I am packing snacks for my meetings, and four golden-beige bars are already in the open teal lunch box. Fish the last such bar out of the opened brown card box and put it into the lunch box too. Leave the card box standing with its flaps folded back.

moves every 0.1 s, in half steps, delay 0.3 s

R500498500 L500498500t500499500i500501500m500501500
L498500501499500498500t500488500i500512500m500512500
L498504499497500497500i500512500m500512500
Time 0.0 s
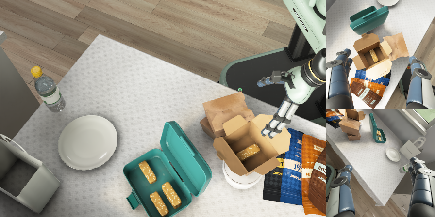C559 R464702484499556417414458473126t500425646i512574647m488574647e489672538 L550712375447585499501502600126t500575645i512426647m488426647e591667398

L494514495493500492500t500489500i500511500m500511500
L493524490489502485500t500493499i500511499m500511499
L490534486485502478500t500494500i500511500m500511500
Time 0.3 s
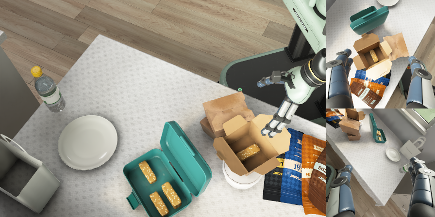C559 R464702484499557418414458473126t500425646i512574647m488574647e489672538 L550712375448585499501502600119t500569646i512433647m488433647e591667398

R499500502 L486544483483502472500t500494500i500511500m500511500
L486550483480502469500t500494500i500512500m500512500
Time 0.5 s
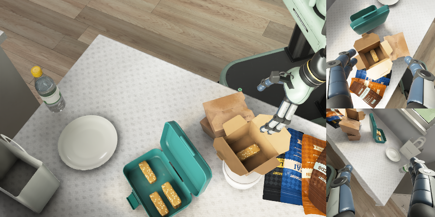C559 R464702484499557418414458473126t500425646i512574647m488574647e489672538 L550714374451587497502505600104t500561646i512441647m488441647e589668398

L486554483479502467500t500493500i500512500m500512500
L487554485479502467500t500492500i500512500m500512500
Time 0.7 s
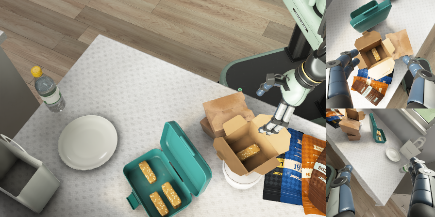C559 R464702484499557418414458473126t500425646i512574647m488574647e489672538 L549718373458590493503509600093t500558646i512448647m488448647e585669399

R500498500 L490554488480502469500t500491500i500512500m500512500
L491548490480502470500t500491500i500505500m500505500
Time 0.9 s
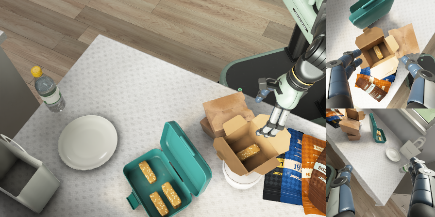C559 R464702484499557418414458473126t500425646i512574647m488574647e489672538 L548721371464593489504513599085t500555646i512453647m488453647e580671400

L494542494484500476500t500491500i500505500m500505500
L494530495488500481500t500491500i500503500m500503500
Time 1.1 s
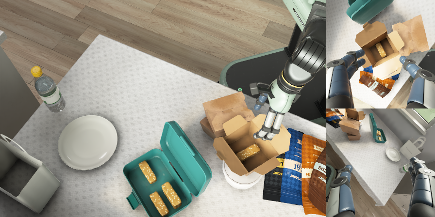C559 R464702485499557418414458473126t500425646i512574647m488574647e489672538 L547726370473595484506518598073t500550646i512460647m488460647e575674401

L498520499492500488500t500498500i500501500m500501500
L499510498t500491499i500509499m500509499
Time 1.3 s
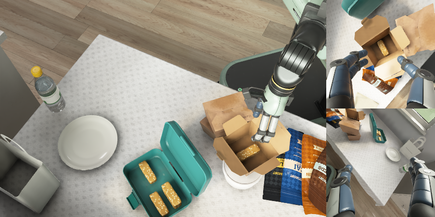C559 R464702484499557418414458473126t500425646i512574647m488574647e489672538 L547731369481596479509523597064t500545646i512464647m488464647e572677403

L500504500499500496500t500495500i500501500m500501500
hold
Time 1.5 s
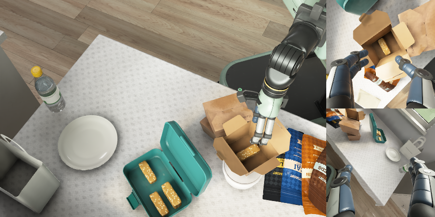C559 R464702484499557418414458473126t500425646i512574647m488574647e489672538 L547733369486596476510526596057t500540646i512466647m488466647e569679403

hold
hold
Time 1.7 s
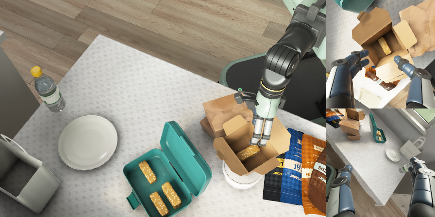C559 R464702484499557418414458473126t500425646i512574647m488574647e489672538 L547734368488596475510527596048t500535645i512470646m488470646e569679404

hold
hold
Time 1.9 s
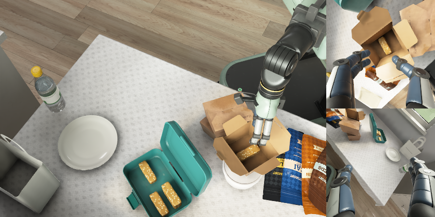C559 R464702484499557418414458473126t500425646i512574647m488574647e489672538 L546734368489596475511526596050t500535646i512467647m488467647e568679404

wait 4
L499506498501500498500
L496516495505500494500
L493536492509498489500
L490552486514498483500
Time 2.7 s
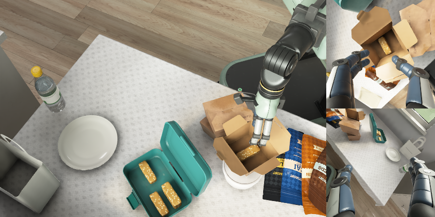C559 R464702484499557418414458473126t500425646i512574647m488574647e489672538 L546735368489596475511526596050t500535646i512467647m488467647e568679403

L489566485515498481500
L490570486515498481500
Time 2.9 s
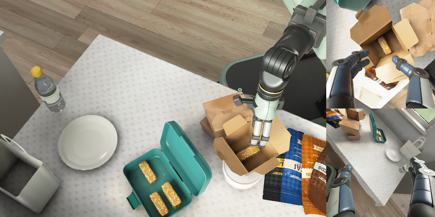C559 R464702484499557418414458473126t500425646i512574647m488574647e489672538 L546737368491597477511524596050t500535646i512467647m488467647e567681402

L493568490510498486500
L494564495508500491500
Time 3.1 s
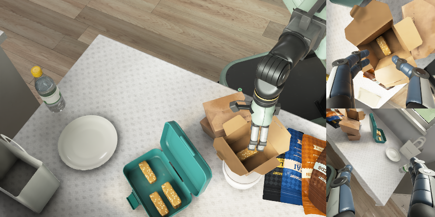C559 R464702484499557418414458473126t500425646i512574647m488574647e489672538 L545744366498598482512518598050t500535646i512467647m488467647e563684398

L497556497503500495500
L498548499501500498500
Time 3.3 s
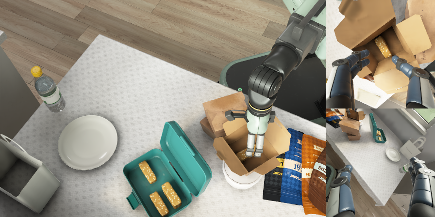C559 R464702484499557418414458473126t500425646i512574647m488574647e489672538 L545750365502599486512514598050t500535646i512467647m488467647e559689394

L500538500
L501530502
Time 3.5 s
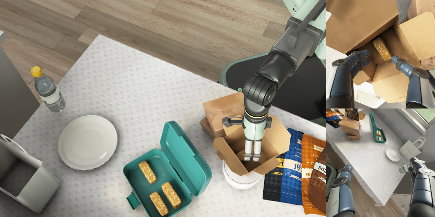C559 R464702484499557418414458473126t500425646i512574647m488574647e489672538 L544755365504599486512513598050t500535646i512467647m488467647e558693393

L500520500
L500512500
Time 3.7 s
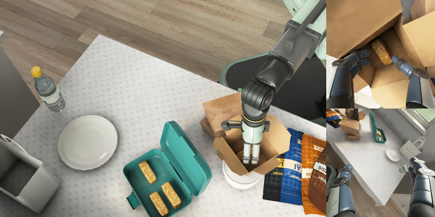C559 R464702484499557418414458473126t500425646i512574647m488574647e489672538 L544758365504599487512513598050t500535646i512467647m488467647e557696393

hold
hold
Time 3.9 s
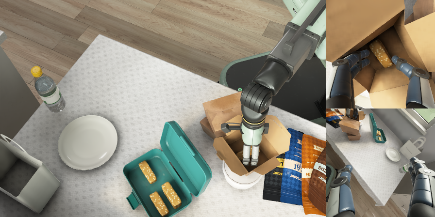C559 R464702484499557418414458473126t500425646i512574647m488574647e489672538 L544760365504599487512513598050t500535646i512467647m488467647e558697393

hold
L500502500t500494500i500506500m500506500
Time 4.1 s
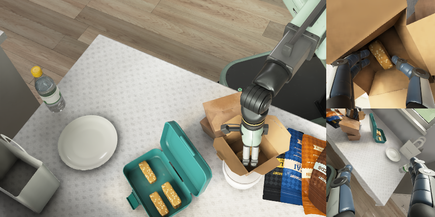C559 R464702484499557418414458473126t500425646i512574647m488574647e489672538 L544761365504599487512513598050t500535646i512467647m488467647e558698393

L501504502t500488500i500512500m500512500
L501504502t500488500i500512500m500512500
L500502500t500487500i500512500m500512500
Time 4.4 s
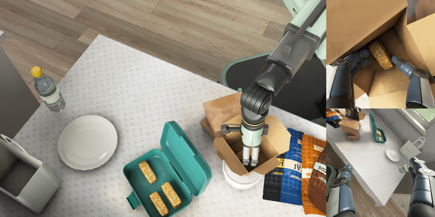C559 R464702484499557418414458473126t500425646i512574647m488574647e489672538 L544761365504599487512513598048t500534646i512468647m488468647e558698393

Lt500496499i500502499m500502499
Lt500494497i500504498m500503498
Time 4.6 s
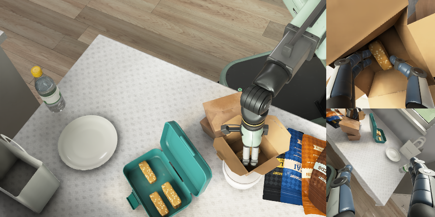C559 R464702484499557418414458473126t500425646i512574647m488574647e489672538 L544761365504599487512513598030t500524646i512477647m488478647e558699393

L500500500t500491495i500507496m500504497
Lt500492496
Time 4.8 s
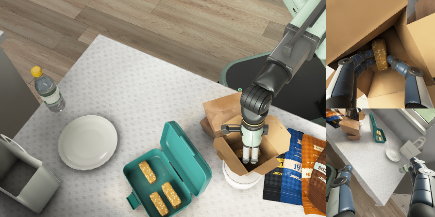C559 R464702484499557418414458473126t500425646i512574647m488574647e489672538 L544761365504599487512513598025t500522646i512478647m488481647e558699393

Lt500490497i500511497m500508498
Li500510498
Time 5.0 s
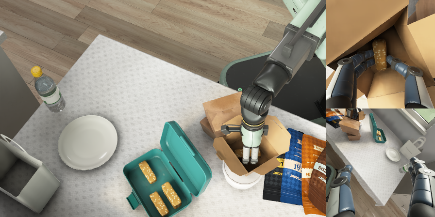C559 R464702484499557418414458473126t500425646i512574647m488574647e489672538 L544762365504599487512513598023t500520644i512479646m488481645e558699393

L500494500
L500488500t500490497
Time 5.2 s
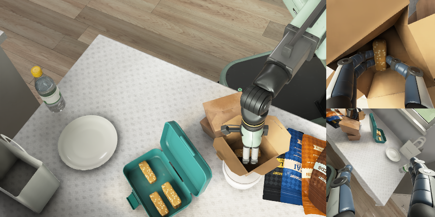C559 R464702484499557418414458473126t500425646i512574647m488574647e489672538 L544761365504599487512513598022t500519644i512479645m488482645e558699393

L500474500t500489497
L500458500
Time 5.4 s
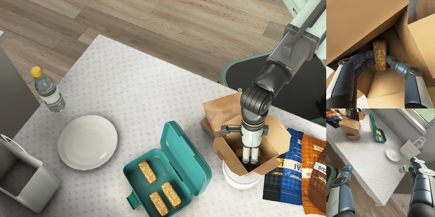C559 R464702484499557418414458473126t500425646i512574647m488574647e489672538 L544761365504599487512513598021t500520644i512480646m488483645e558699393

L500438500499502502500
L498420499492506509500
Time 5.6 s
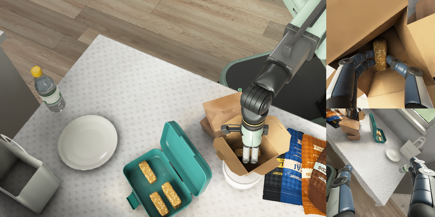C559 R464702484499557418414458473126t500425646i512574647m488574647e489672538 L544760365504599487512513598021t500520645i512480646m488483645e558698393

L496410495484510515500
L493408492475514520500
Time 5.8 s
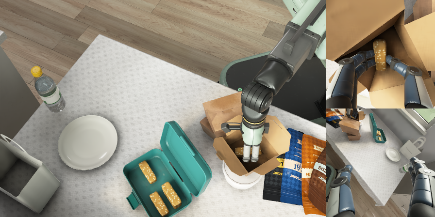C559 R464702484499557418414458473126t500425646i512574647m488574647e489672538 L544754365503599486512513598021t500519645i512480646m488482645e558694393

L488416487470516524500
L481424485468518525500
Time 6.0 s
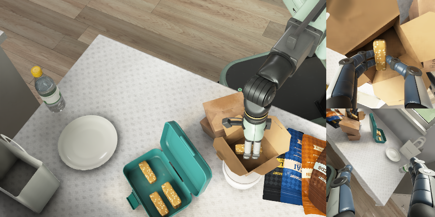C559 R464702484499557418414458473126t500425646i512574647m488574647e489672538 L544748365500599483514517598021t500519645i512480646m488482645e560689395

L474434483466520525500
L467442481466522525500
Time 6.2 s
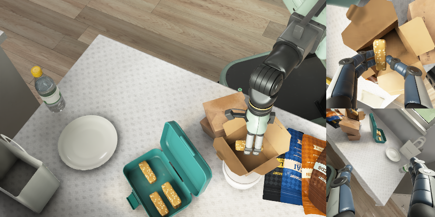C559 R464702484499557418414458473126t500425646i512574647m488574647e489672538 L543739363490596473518529594021t500519645i512480646m488482645e563684398

L453448475464522526500
L434454470465522523500
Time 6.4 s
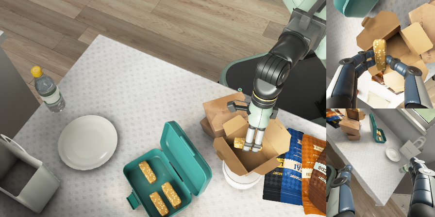C559 R464702484499557418414458473126t500425646i512574647m488574647e489672538 L540734361482592465521539590021t500519645i512480646m488482645e566681402

L412460466464524519500
L395468463465526517500
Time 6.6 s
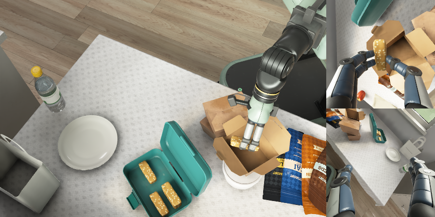C559 R464702484499557418414458473126t500425646i512574647m488574647e489672538 L537731360475588459523547586021t500519645i512480646m488482645e568680404

L382476463468526512500
L373482468471528509500
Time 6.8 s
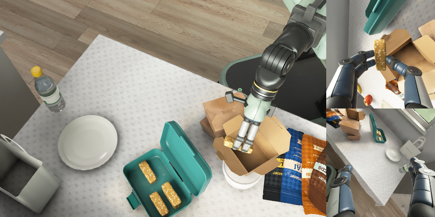C559 R464702484499557418414458473126t500425646i512574647m488574647e489672538 L528726356465580451526559577021t500519645i512480646m488482645e566680405

L368484474471528503500
L365486483472532498500
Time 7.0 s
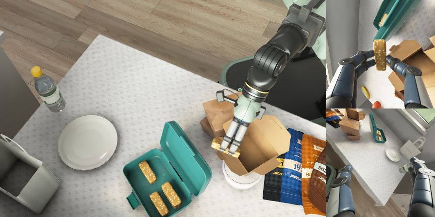C559 R464702484499557418414458473126t500425646i512574647m488574647e489672538 L521725353460575448528565571021t500519645i512480646m488482645e562681404

L365496489475532493500
L366508493478532488500
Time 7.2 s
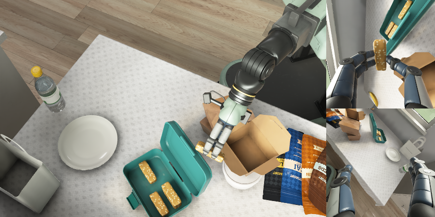C559 R464702484499557418414458473126t500425646i512574647m488574647e489672538 L507723350454569445534572561021t500519645i512480646m488482645e555682402

L370528498483532484500
L377548500489532478500
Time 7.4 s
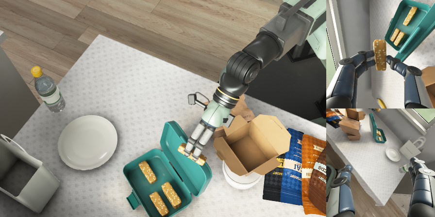C559 R464702484499557418414458473126t500425646i512574647m488574647e489672538 L496723349450566444541575552021t500519645i512480646m488482645e547683401

L394562510496530472500
L419570521500528466500
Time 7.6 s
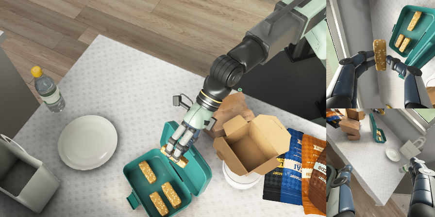C559 R464702484499557418414458473126t500425646i512574647m488574647e489672538 L485725349449566446550575544021t500519645i512480646m488482645e537685399

L445572534506526465500
L471570540510524464500i500510497m500508498
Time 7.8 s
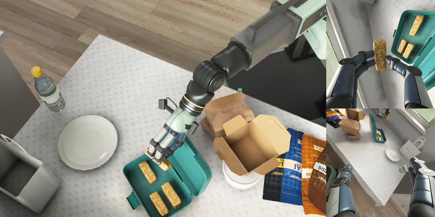C559 R464702484499557418414458473126t500425646i512574647m488574647e489672538 L476731349450570449559571539021t500519645i512480646m488482645e528688396

L486564544513520467500
L497560539512516471500
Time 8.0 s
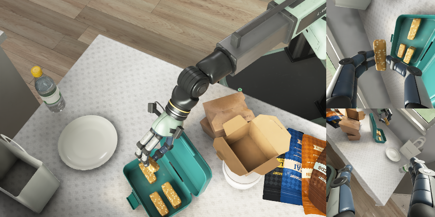C559 R464702484499557418414458473126t500425646i512574647m488574647e489672538 L471737352454576454569563535021t500519645i512480646m488482645e521690396

L501550529512512478500
L501538516508506485500
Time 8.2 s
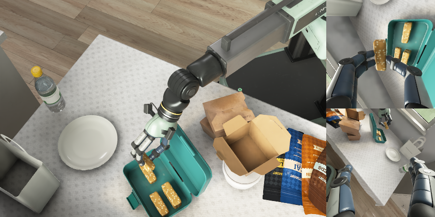C559 R464702484499557418414458473126t500425646i512574647m488574647e489672538 L470742355458580458575557533021t500519645i512480646m488483645e517692396

L500524508505504490500
L501514502
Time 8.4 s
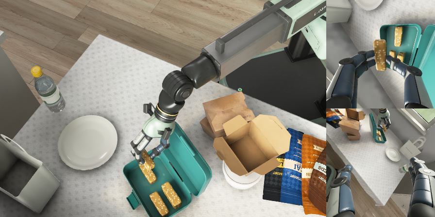C559 R464702484499557418414458473126t500425646i512574647m488574647e489672538 L470747358462585462581550532021t500520645i512481646m488483646e514694396

hold
hold
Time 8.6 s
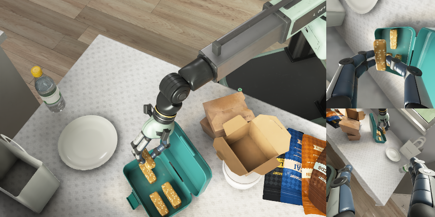C559 R464702484499557418414458473126t500425646i512574647m488574647e489672538 L471750359465586464583547532021t500520645i512481646m488483646e513696395

hold
hold
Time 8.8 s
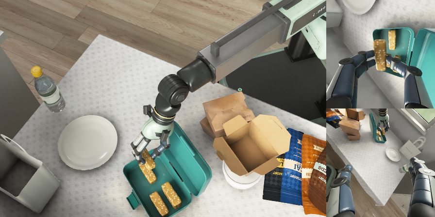C559 R464702484499557418414458473126t500425646i512574647m488574647e489672538 L471751359465587465583546531021t500520645i512481646m488483646e512696395

L500504500501498498500
L498514501502496493500
L496530499504494486500
L493544498507492481500
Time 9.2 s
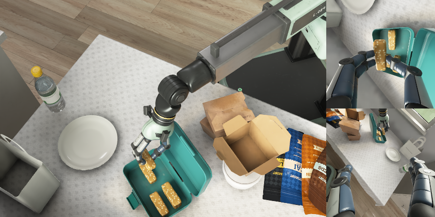C559 R464702484499557418414458473126t500425646i512574647m488574647e489672538 L471751359466587465583545532021t500520645i512481646m488483646e512696395

L493552498508490479500
L493554498508490479500
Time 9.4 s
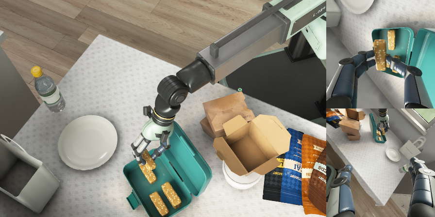C559 R464702484499557418414458473126t500425646i512574647m488574647e489672538 L470753359469589465584543533021t500520645i512481646m488483646e510697394

L494552500507492483500
L494550500506494486500
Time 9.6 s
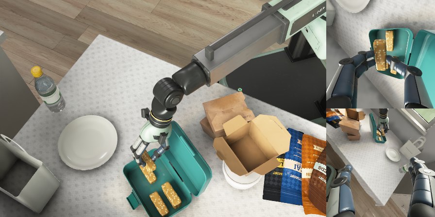C559 R464702484499557418414458473126t500425646i512574647m488574647e489672538 L470756359474590466585538536021t500520645i512481646m488483646e506700393

L496544501503496491500
L498540501502498493500
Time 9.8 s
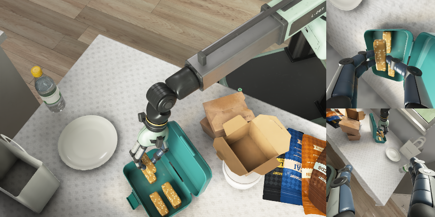C559 R464702484499557418414458473126t500425646i512574647m488574647e489672538 L470761359480593468586532539021t500520645i512481646m488483646e502703392

L499532498
L499524496
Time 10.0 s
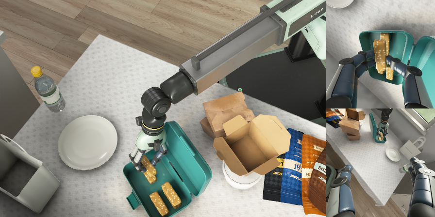C559 R464702484499557418414458473126t500425646i512574647m488574647e489672538 L469765359484594469587528541021t500520645i512481646m488483646e499706391

L498516494
hold
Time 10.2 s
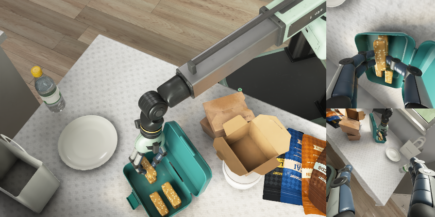C559 R464702484499557418414458473126t500425646i512574647m488574647e489672538 L469769359486594470587526542021t500520645i512481646m488483646e498709391

L499504498i500509498m500508497
hold
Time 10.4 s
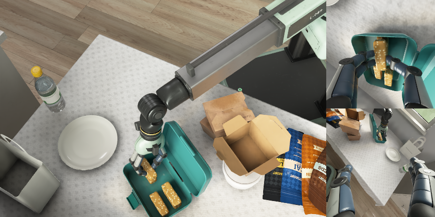C559 R464702484499557418414458473126t500425646i512574647m488574647e489672538 L469771358487594470587526542021t500520645i512481646m488483646e498710390

L500500500
hold
